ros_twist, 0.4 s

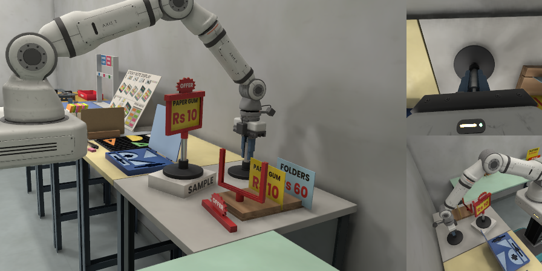R 702 -98 68, 0 0 -100, 6 -100 0, 17. Base. Camera -110 -1063 423, 53 81 -23, 84 -54 4

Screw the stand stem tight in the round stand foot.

twist: {linear: {x: 0.000, y: 0.000, z: 0.000}, angular: {x: 0.00, y: 0.00, z: 0.01}}
gripper: {position: 0.028}
cmd_vel: {linear: {x: 0.000, y: 0.000}, angular: {z: 0.000}}
